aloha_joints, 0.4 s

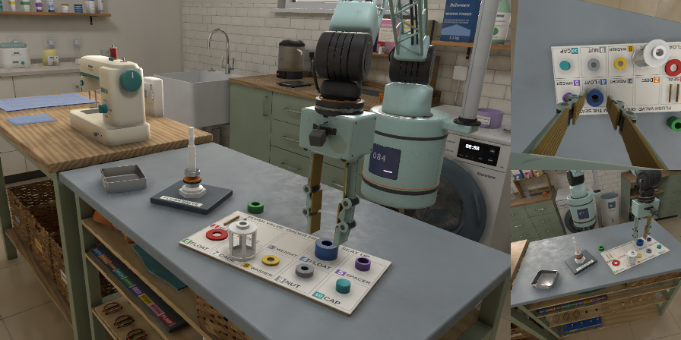R joints -22 51 81 0 47 19, 879 341 74, 1 0 -100, 6 -100 0, 57. Torso joints 147. Camera 1530 843 477, -63 -70 -33, -75 66 3
[-0.384, 0.894, 1.418, -0.005, 0.821, 0.332, 0.32, 0.147]

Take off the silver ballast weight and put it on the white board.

[-0.316, 0.811, 1.427, -0.003, 0.900, 0.262, 0.32, 0.147]
